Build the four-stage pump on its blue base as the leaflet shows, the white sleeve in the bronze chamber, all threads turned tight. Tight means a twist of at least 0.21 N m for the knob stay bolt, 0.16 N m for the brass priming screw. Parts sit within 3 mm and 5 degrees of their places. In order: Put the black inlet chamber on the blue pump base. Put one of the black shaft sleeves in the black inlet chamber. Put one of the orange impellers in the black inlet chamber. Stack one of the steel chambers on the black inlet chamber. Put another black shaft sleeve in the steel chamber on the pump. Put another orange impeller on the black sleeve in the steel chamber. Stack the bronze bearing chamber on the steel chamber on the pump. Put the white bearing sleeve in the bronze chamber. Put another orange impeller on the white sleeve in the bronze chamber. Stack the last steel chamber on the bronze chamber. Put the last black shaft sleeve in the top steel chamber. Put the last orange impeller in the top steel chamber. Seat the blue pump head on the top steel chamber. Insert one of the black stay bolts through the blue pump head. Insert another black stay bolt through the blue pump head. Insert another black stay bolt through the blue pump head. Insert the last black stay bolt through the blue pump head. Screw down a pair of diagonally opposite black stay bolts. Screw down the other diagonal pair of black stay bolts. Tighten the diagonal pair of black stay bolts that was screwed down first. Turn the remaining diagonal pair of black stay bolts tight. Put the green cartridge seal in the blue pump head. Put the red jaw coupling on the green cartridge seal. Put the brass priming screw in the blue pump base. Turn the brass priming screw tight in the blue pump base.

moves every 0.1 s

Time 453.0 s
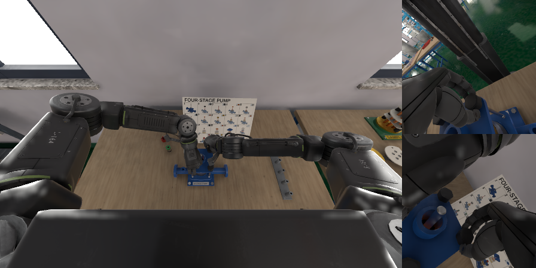C557 R509639321500600500448500586020t508524604i521557605m505557605r492535547l482535542e596582292 L488639299500600500473500596022t511477604i520443606m506444606r492465549l482466545e419565307 E500557

R498499498500484500500t502504499i499497499m500498499 L499499499500485500500t500497499i500503499m500502499l500500499
R498499498500461500500t500499500i500501500m500501500r500499501l500499501 L499499498500463500500t500501500i500499500m500499500r500501500l500501500e473497489
R498499498500443500500t500499500 L499499498500447500500t500502500l500501501
R498499498500437501500t500498500i500501500m500502500e501442525 L498499498500440500500t500502500i499498500m500498500
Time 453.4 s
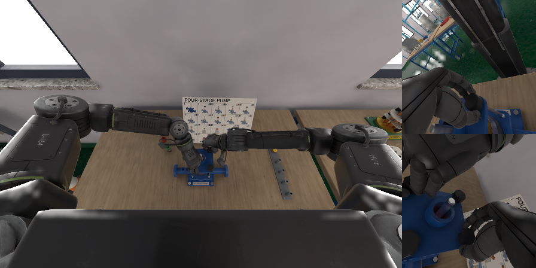C557 R509640320502600500417501556024t508522604i521558605m505559605r492535548l481534543e598575294 L488640300499600501437499578025t510479604i520441606m506443606r492465549l481467545e413564305 E500557

R500498499500439501500t500498500i500502500m500501500 L498499498500441499500t500503500i500498500m500497500
R501497503500445501500t500496500i500504500m500503500e478448531 L499499498500446499500t500504500i500496500m500496500
R502497506501450501500t502495500i500504500m500504500r500500502l500500502e482478518 L500498498500450498500t501504501m500495500r500500502l501500501e472503480
R501497504500450501500t505500500i499495500m500496500r500499508l501499507e484507509 L500499497500451499500t502495501i500506500m500506500r500501507l501501505
